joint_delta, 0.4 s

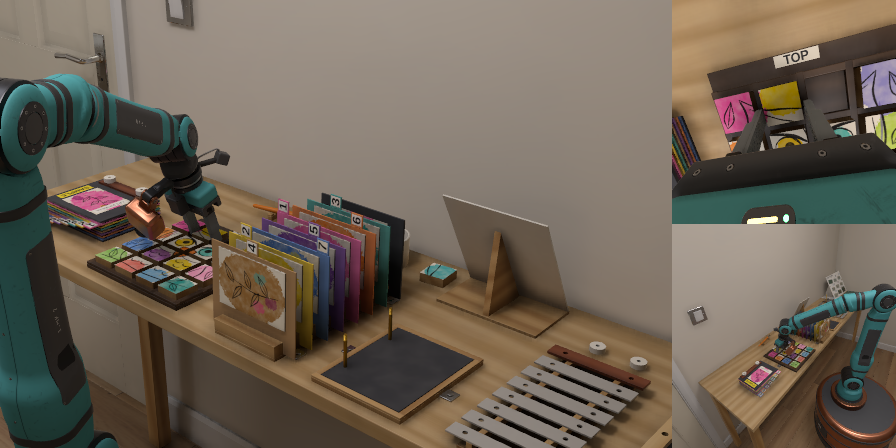R joints -15 -10 125 -10 49 -148, 571 108 31, 31 -5 -95, -19 -98 -1, 54. Camera -798 -1003 817, 79 47 -40, 51 -86 0

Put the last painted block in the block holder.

R500497491501513499500
